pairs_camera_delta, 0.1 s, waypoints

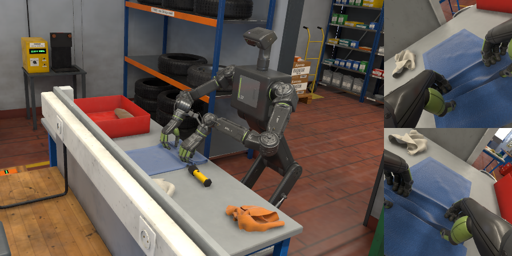R -103 94 1982, 10 96 27, -85 22 -48, 26, tips 15 26 124, 21 68 125, 4 67 124, -13 67 121, -27 71 109. L -23 143 1870, -7 84 54, 85 -23 47, 27, tips 15 -25 125, 21 -68 125, 4 -67 124, -12 -68 121, -27 -71 109. Base. Camera 1670, 8 -93 -36

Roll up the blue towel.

R: position x=+4 y=+2 z=+4 rotation rx=+0.3 ry=+0.1 rz=-0.2 grip=+13 thumb thumb_x=+0 thumb_y=-7 thumb_z=+0 index index_x=+0 index_y=+6 index_z=+0 middle middle_x=+0 middle_y=+9 middle_z=+1 ring ring_x=+0 ring_y=+9 ring_z=+0 little little_x=+0 little_y=+6 little_z=+0 | L: position x=+4 y=+2 z=+3 rotation rx=-0.2 ry=-0.1 rz=+0.1 grip=+11 thumb thumb_x=+0 thumb_y=+7 thumb_z=+0 index index_x=+0 index_y=-5 index_z=+0 middle middle_x=+0 middle_y=-8 middle_z=+1 ring ring_x=+0 ring_y=-7 ring_z=+1 little little_x=+0 little_y=-5 little_z=+0 | base forward=+0 left=+0 turn_left=+0.0
